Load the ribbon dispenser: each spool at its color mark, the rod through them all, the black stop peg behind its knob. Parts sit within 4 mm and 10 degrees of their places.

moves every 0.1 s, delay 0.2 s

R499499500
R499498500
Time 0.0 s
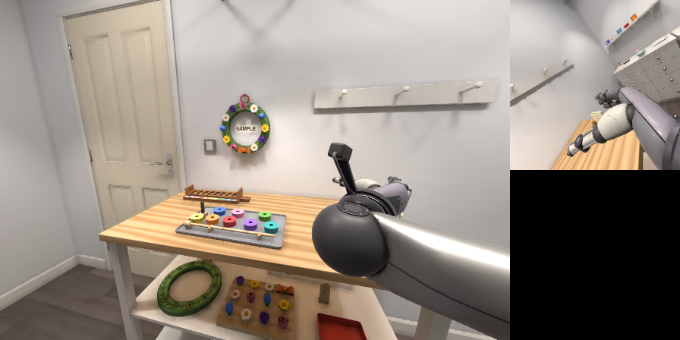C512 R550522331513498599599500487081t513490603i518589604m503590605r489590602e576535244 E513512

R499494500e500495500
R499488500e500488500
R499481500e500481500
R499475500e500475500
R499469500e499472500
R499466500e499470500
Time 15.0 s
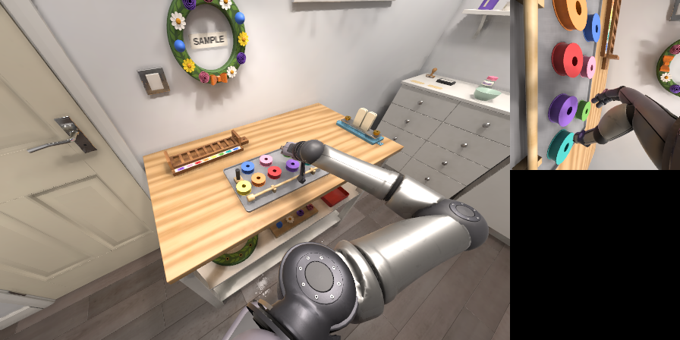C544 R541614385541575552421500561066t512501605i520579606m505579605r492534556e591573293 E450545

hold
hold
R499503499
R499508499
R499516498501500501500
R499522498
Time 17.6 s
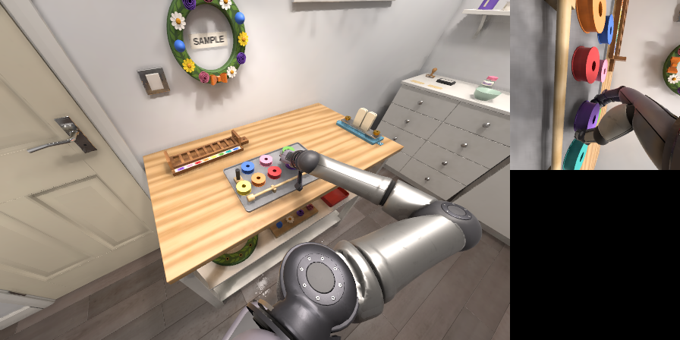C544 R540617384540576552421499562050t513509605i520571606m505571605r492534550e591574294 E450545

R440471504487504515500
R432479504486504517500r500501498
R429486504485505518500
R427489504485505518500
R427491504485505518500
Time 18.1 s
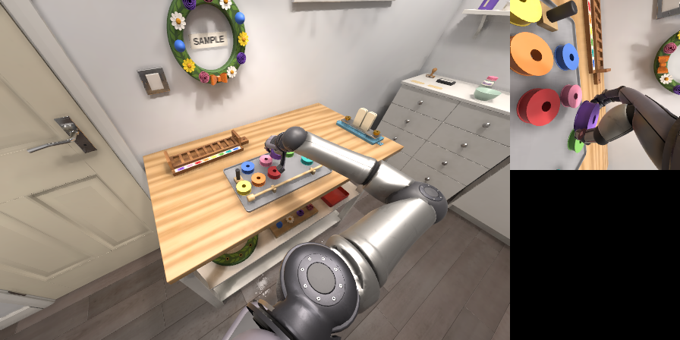C544 R515606385525591534425495566050t513509605i520571606m505571605r492535548e583574309 E450545

R427492504485504518500t499517498r500501499
R428493504485504518500
R428493504485504518500
R428493504485505518500
R428493504484505518500
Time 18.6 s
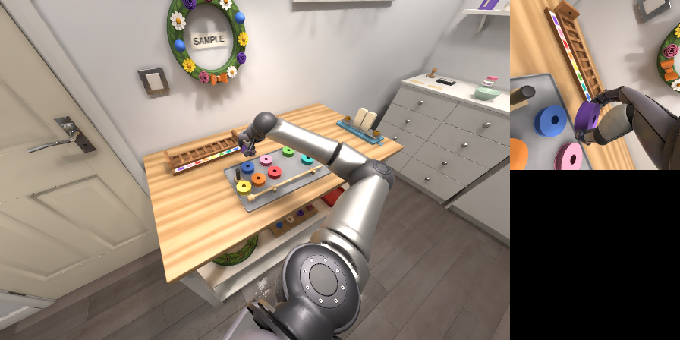C544 R487604386504599513431493572050t512509605i520571606m505571605r492536547e567574325 E450545

R428494504484505518500
R428494504485505518500e451501523
R428494504485505518500e450503520
R429494504485505518500
R429494504485505518500
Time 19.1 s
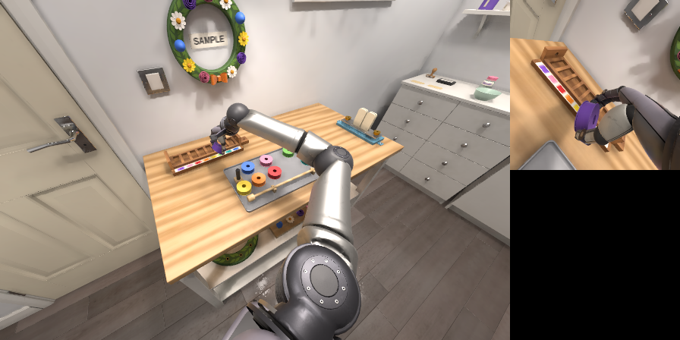C544 R461602387483598494437494578050t512509605i520571606m505571605r492536547e548573335 E450545

R429496503485505518500
R428498503485505518500
R430503503485505518500
R439514503487504516500e447515500
R451524502490504513500
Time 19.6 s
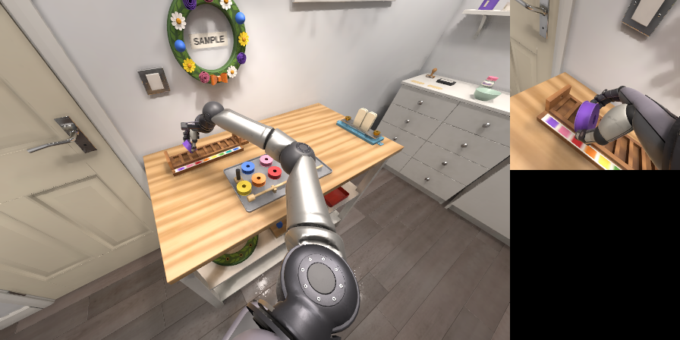C544 R430601388458587474444498583050t512509605i520571606m505571605r492536547e526575338 E450545

R468528501494503509500
R483525500
hold
R499508499
Rt501517498r500501500
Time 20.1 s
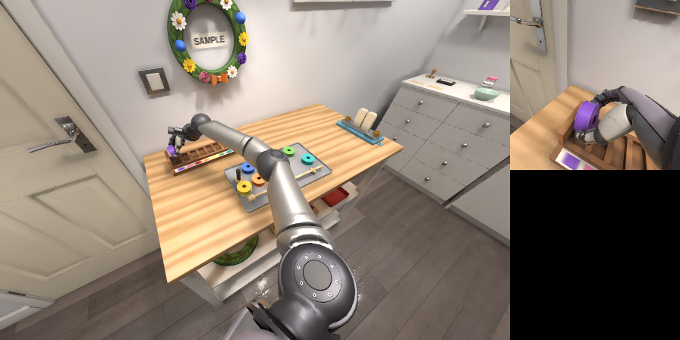C546 R417609385449580470448499586050t512509605i520571606m505571605r492536547e511580333 E450545

hold
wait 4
R501498498
hold
hold
R501498498
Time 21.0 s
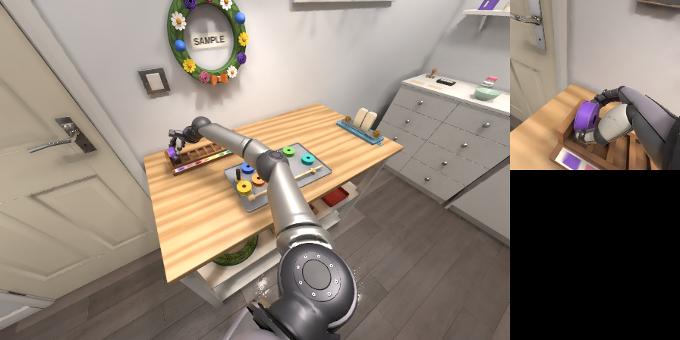C544 R420611388449580469447498585050t512509605i520571606m505571605r492537547e516581337 E450545

hold
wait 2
R500502498499500501500
R500506498
R499507497499500501500
R498506497
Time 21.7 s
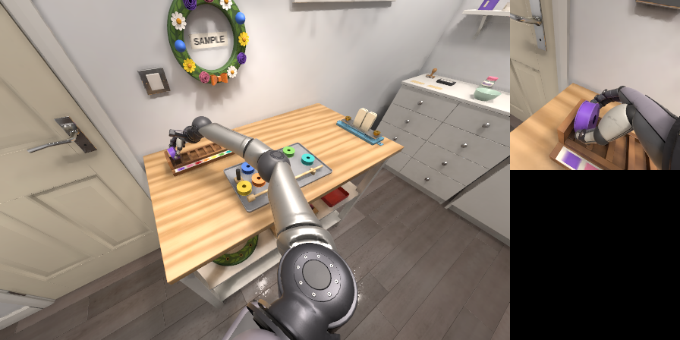C544 R420611388449580469447499585050t512509605i520571606m505571605r492537547e516581337 E450545

R497504497
R497502497499500501500
R500503499497500504500
R502505500495500508500
R504507501494500510500
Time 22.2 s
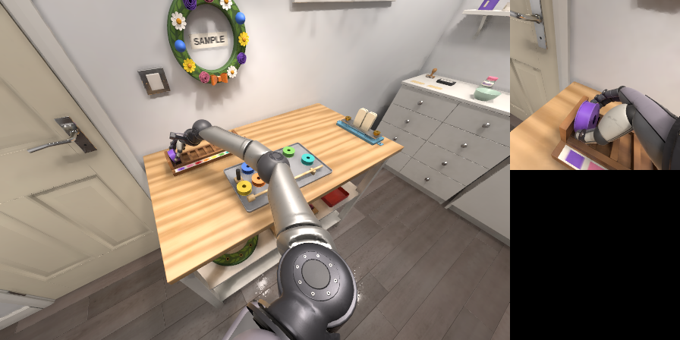C544 R419613387448579468447499585050t512509605i520571606m505571605r492537547e516582337 E450545

R504508501494500510500t501513499i500495500m500492499
R503506501496500508500t500504500i500498500m500497500
R502503500t500499500i500501500m500501500
Rt500498500i500502500m500502500
Rt500497500i500504500m500504500
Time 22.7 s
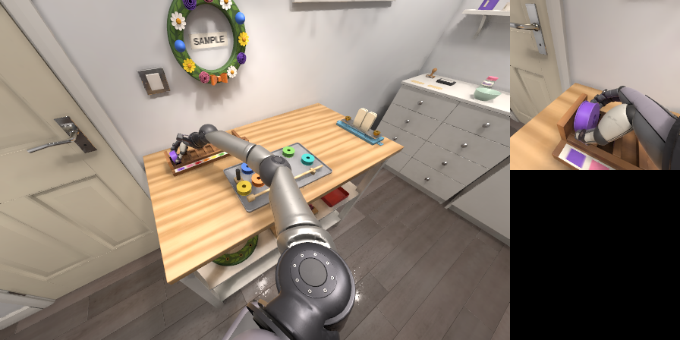C544 R420615388439570463447499585052t512507605i520572606m505572606r492537547e518586337 E450545

Rt500496500i500505500m500504500
Rt500494500i500505500m500505500r500499504
Rt500496500i500503500r500497505
Rr500498506
Rr500499505
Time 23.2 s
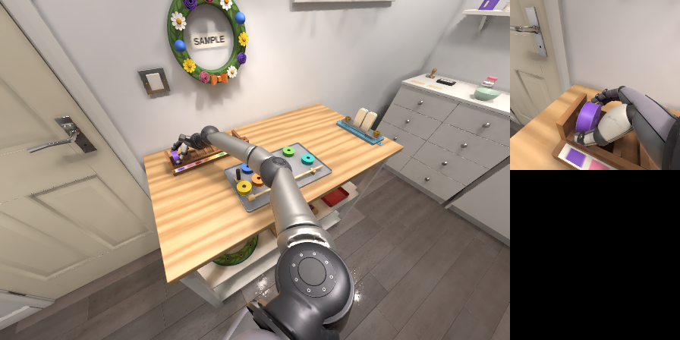C544 R420616388439569462447499585064t512501605i520578606m505578605r492535550e518586337 E450545

hold
Rr500500502
hold
Rr500500501
hold
R500498499t500499500i500501500m500501500
R500493499
R501485499
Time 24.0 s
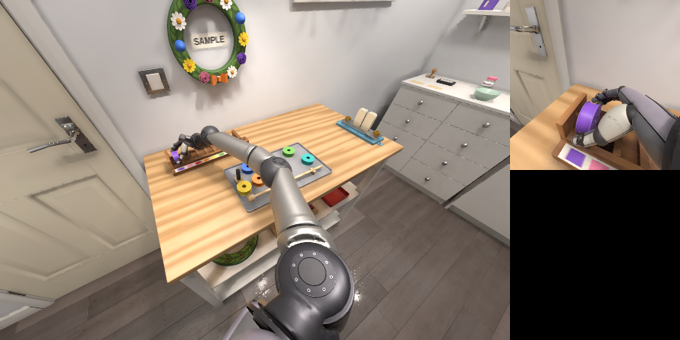C544 R420616388439569462447499585065t512501605i520578606m505578605r492534555e518586337 E450545

R508473499503499498500
R516463499506497495500
R528463498511494492500e525484502
R537469498515492489500
R544480498518491487500
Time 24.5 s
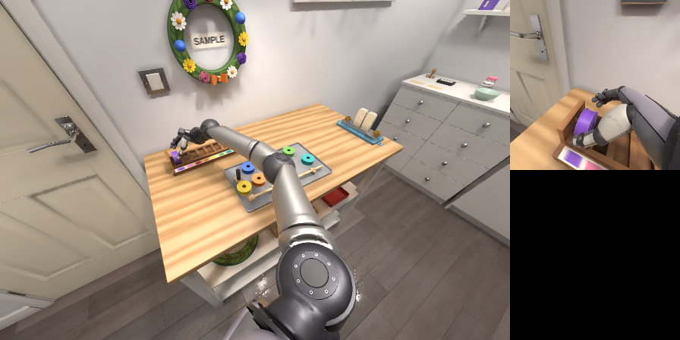C544 R426605388443575465444496583067t512500605i520579606m505579605r492534555e522582338 E450545

R547487499519490486500
R548493498519490486500
R548497498519490486500
R548499498519490486500
R548500498520490486500
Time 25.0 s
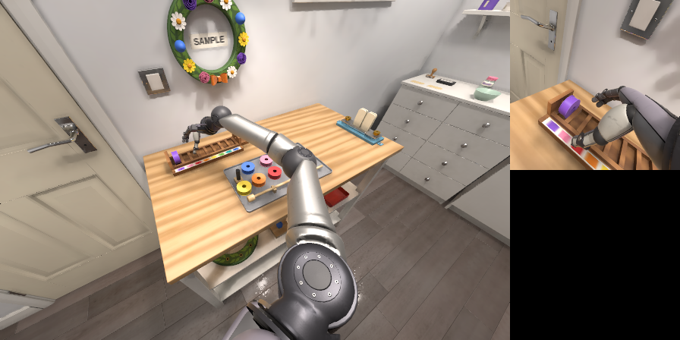C544 R444602389462590481432486572067t512500605i520579606m505579605r492534555e536578338 E450545

R548501498520490486500
R548501498519490486500
R548501498519490486500
R548500498519490486500
R548501497519490486500
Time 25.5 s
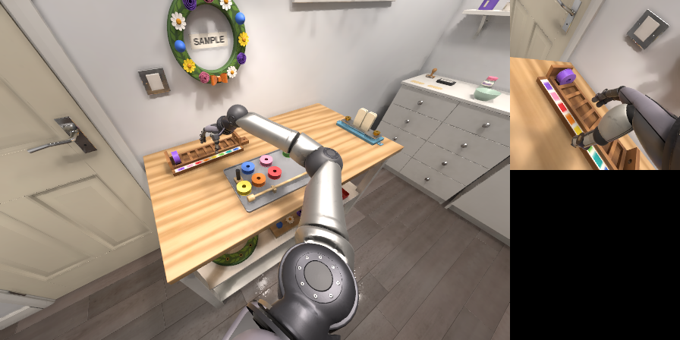C544 R462603389478598500422482560067t512500605i520579606m505579605r492534555e550575334 E450545

R548501497519490486500
R548502497519490485500
R548502498519490485500
R548502498520490486500
R548502498520490486500
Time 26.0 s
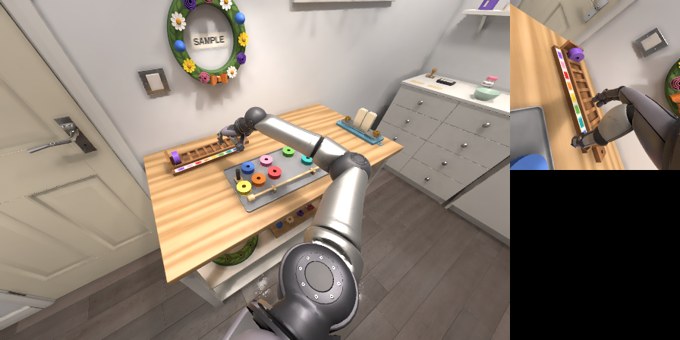C544 R481604390495597524412484544067t512500605i520579606m505579605r492534555e564574327 E450545

R548503498519490486500
R549504498519490486500e530493470
R549508498519490486500e530491468
R548512498519490486500
R543520498518491487500
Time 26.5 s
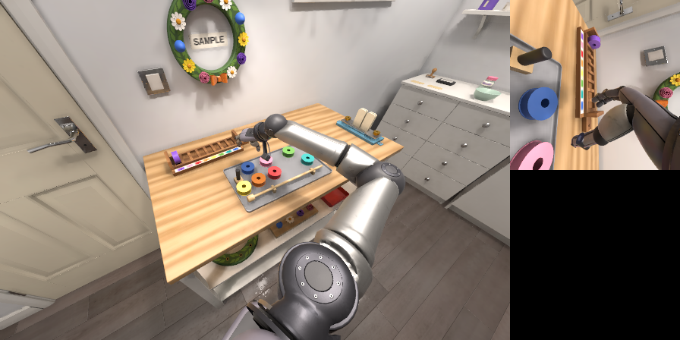C544 R502605391507585552404492527067t512500605i520579606m505579605r492534555e576572316 E450545

R537528498515493489500
R525530498510495492500
R514526499
R505517499
R501509499
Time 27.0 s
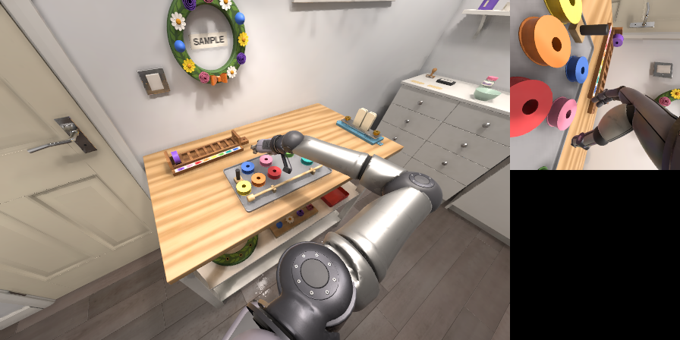C544 R514614391512575565402500518067t512500605i520579606m505579605r492534555e583570308 E450545

hold
hold
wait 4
R498500500
hold
R498500501
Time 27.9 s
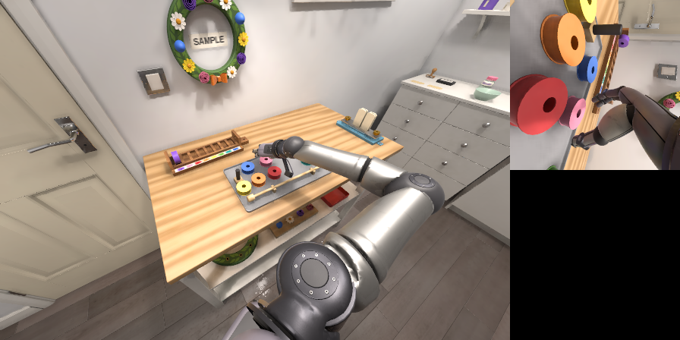C544 R514616391512574566402500518067t512500605i520579606m505579605r492534555e583570308 E450545

hold
hold
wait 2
R499503499
R499507499
R499513499
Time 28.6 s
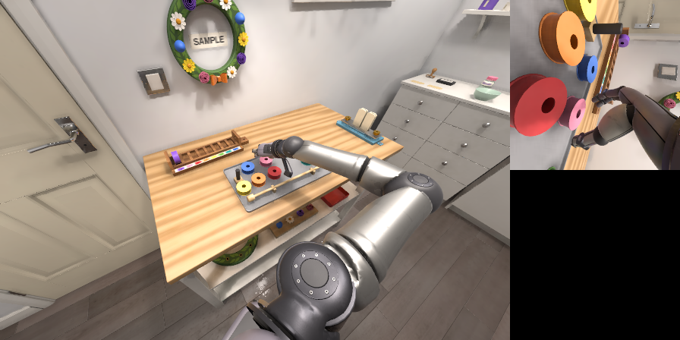C544 R514617391512575566402500518067t512500605i520579606m505579605r492534555e583570308 E450545

R499518499
R499518499
R499516499
hold
hold
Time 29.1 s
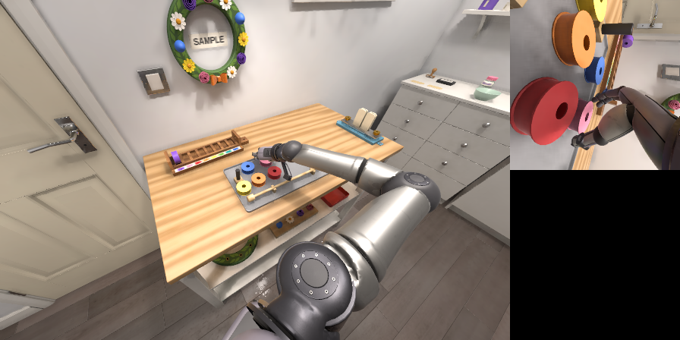C544 R514622391512574566402500518067t512500605i520579606m505579605r492534555e582571309 E450545

R499501499
Rt500503500i500497500m500496500
Rt500511500i500490500m500488500
Ri500490500
Rt500510500i500490500m500495500
